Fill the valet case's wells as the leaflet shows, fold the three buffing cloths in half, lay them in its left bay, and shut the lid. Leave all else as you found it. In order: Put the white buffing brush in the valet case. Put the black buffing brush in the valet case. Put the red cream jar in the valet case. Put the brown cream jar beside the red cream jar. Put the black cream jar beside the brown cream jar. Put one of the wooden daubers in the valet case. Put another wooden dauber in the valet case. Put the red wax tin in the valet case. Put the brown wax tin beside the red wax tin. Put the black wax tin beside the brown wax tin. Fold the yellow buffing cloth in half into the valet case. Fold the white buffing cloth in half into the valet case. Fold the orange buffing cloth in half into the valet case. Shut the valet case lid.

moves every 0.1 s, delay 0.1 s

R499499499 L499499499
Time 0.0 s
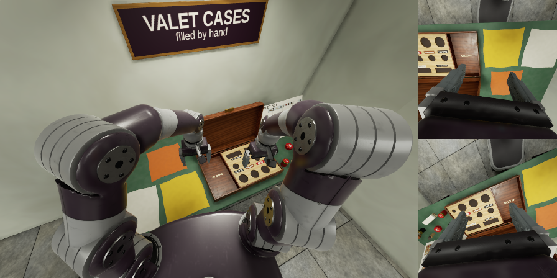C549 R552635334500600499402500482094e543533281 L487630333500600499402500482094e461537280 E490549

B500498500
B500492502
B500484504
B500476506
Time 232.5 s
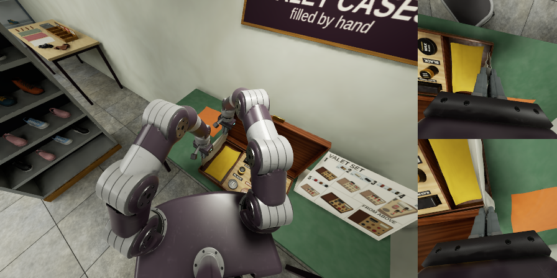C555 R525676387500600500420500560008e533572335 L493676345500600500420500561010e475561308 E492555

hold
hold
hold
hold
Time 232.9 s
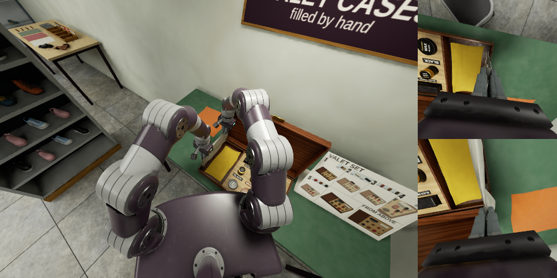C555 R525676387500600500420500560008e533572335 L493676345500600500420500561010e475561308 E492555

hold
hold
hold
hold
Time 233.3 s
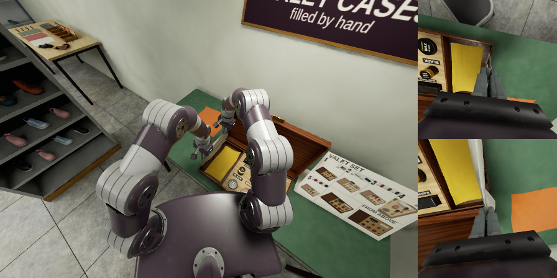C555 R525676387500600500420500560008e533572335 L493676345500600500420500561010e475561308 E492555

hold
hold
hold
hold
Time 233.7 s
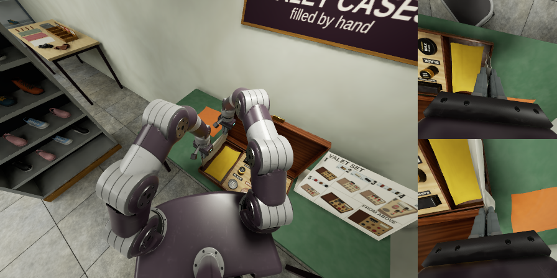C555 R525676387500600500420500560008e533572335 L493676345500600500420500561010e475561308 E492555

hold
hold
hold
hold
hold
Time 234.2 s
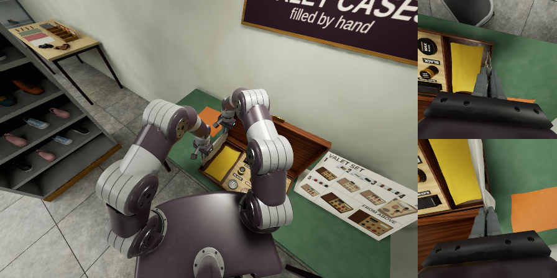C555 R525676387500600500420500560008e533572335 L493676345500600500420500561010e475561308 E492555

hold
R502501496 L502501496
R504503493 L504502492
R504504492 L505504491
R503505493 L504505493
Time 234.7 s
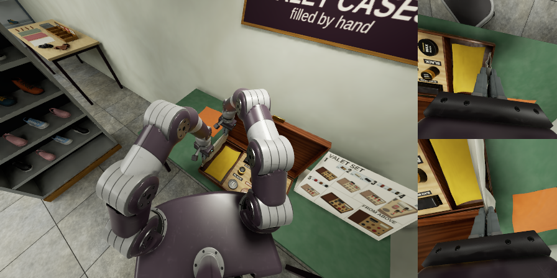C555 R527677385500600500420500560008e533571334 L494677343500600501420500560010e475561308 E492555

R502507496 L502507496
R500508498 L501508498
R499509499 L500509498
R499509499 L499509498
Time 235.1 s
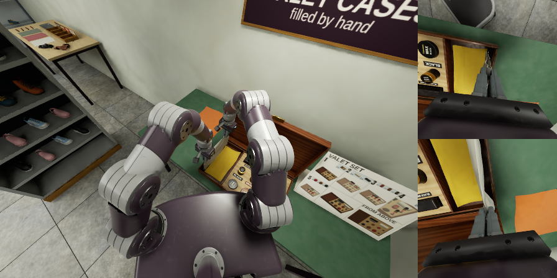C555 R527680384500600500420500560008e534573335 L495679342500600500420500561010e477563309 E492555

R500509499 L499509499
R500509499 L499510499
R500509499 L500510499
R500508499501501500500 L500509499
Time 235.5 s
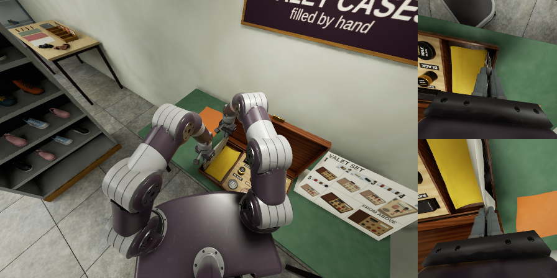C555 R527684384500600500420500560008e534576336 L495684342500600500420500561010e478566310 E492555

R501507498502501501500 L501507497501500502500
R503505496502500502500 L503505496502500503500
R505503495503500502500 L505503495502500503500
R506502495503500503500 L506502494502500502500
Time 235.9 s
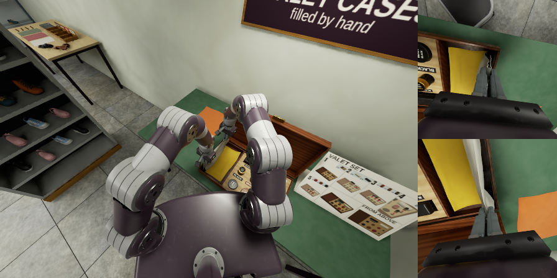C555 R528688383498600502421497561008e534577337 L496688341498600502420497560010e480569311 E492555

R507502494502500503500 L506503494502500502500
R507503493502500503500 L507504493502501503500
R508504493502500503500 L507505493502500503500
R508505492502500503500 L508505492503500503500
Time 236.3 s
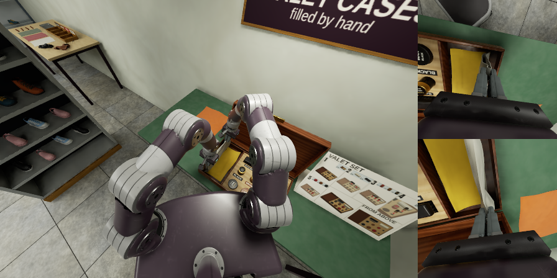C555 R531689381493600505421492561008e537576336 L499689339494600505421492561010e484570309 E492555

R508505492502500503500 L508505492503500503500
R509506492503500502500 L509506492502500503500
R509507493503500502500 L509507492502500503500
R509508492502500502500 L509508492502500502500
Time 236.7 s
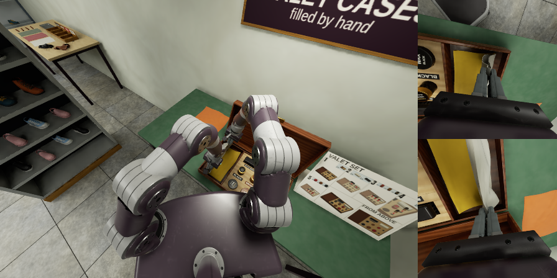C555 R535692378489599509421486560008e541576335 L503692336489599508421486560010e488573307 E492555

R509508492502500503500 L508509492502500502500
R509508492502500503500 L508509491502500503500
R508509492503500503500 L509509492503500503500
R508510493503500502500 L508510492503500503500
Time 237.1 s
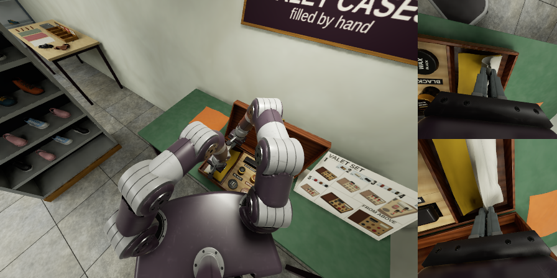C555 R538696375485598511422482560008e545578334 L506696334485598511422482560009e493577304 E492555

R508510493502500502500 L508510492502500502500
R508510493502500503500 L508510493502500502500
R507510493503500503500 L506511493502500503500
R507510493503500503500 L506511493502500503500
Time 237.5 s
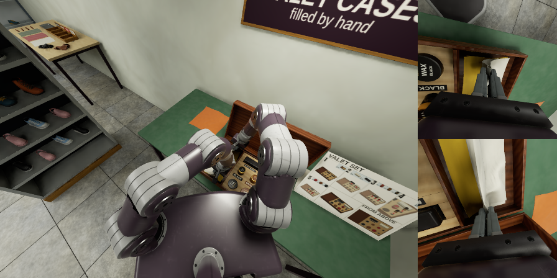C555 R542701373481597515423476559008e549582332 L510701331481597515423476559009e498582302 E492555

R506510494502500502500 L506511493502500502500
R506511494502500502500 L506510493502500502500
R505510495503500503500 L505510494503500502500
R505510495503500503500 L505510495503500503500
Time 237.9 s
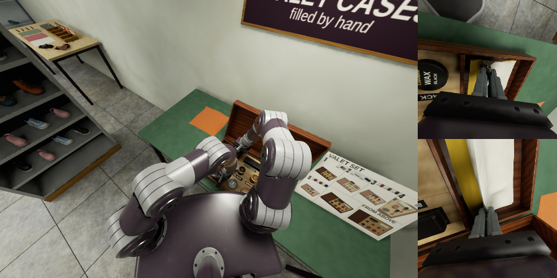C555 R545706370477596518424471558008e552588329 L513706328477596517424471558009e502587300 E492555

R504509495502500503500 L504510495502500503500
R504509496502500502500 L504509496502501502500
L502505498
hold
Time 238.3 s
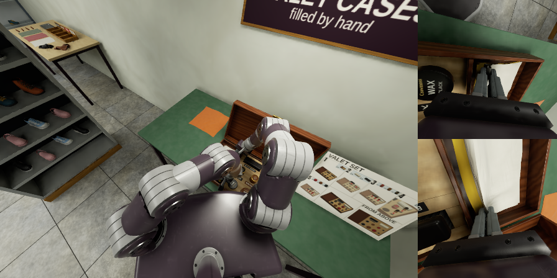C555 R547710369473594521425466557008e555593326 L515710327473594521426466557009e505593297 E492555

hold
R499499499
R500499499
R501498498500500501500 L500498498500499501500
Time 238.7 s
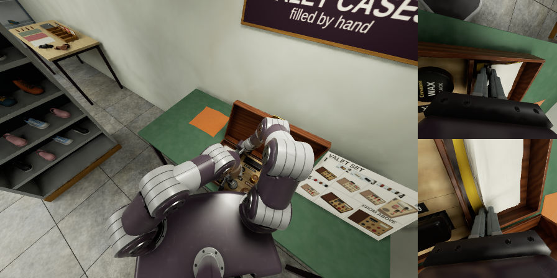C555 R547710369473594521425466557008e555593326 L515710327473594521426466557009e506593297 E492555

R502497498 L501498497
R502497498 L502497497
R501497498500500500511 L501497497500500500510
R500497498 L500498498500500500509
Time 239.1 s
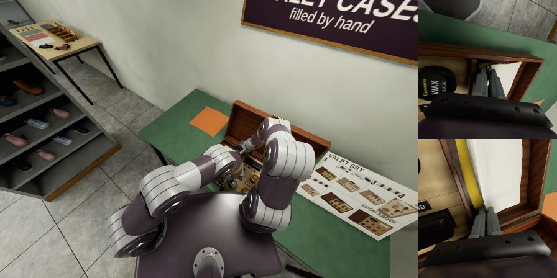C555 R548709368472594521425465557011e556593326 L516709326472594521425465557009e506593297 E492555

hold
hold
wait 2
L501498498
R502496497 L502495498
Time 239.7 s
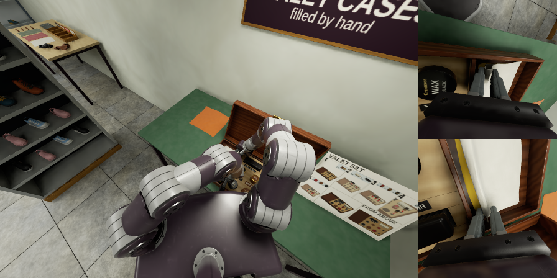C555 R548709368472594521425465557018e557593325 L516709326472594521425465557018e507593296 E492555

R503491496 L503491497
R503488495 L503488496
R502487496500501500504 L502488496500500500504
R502487496 L502487497
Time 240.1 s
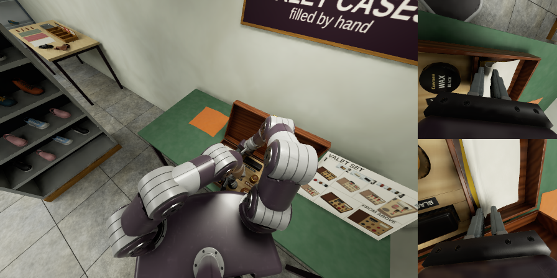C555 R549706367472594521426465557019e556590324 L517706325472594521425465557018e506591296 E492555

R503486496500500500508 L503485496500500500508
R504482495 L504482495
R507477493500500499508 L506478494499500499508
R502473496497500496500 L502473496497500496500
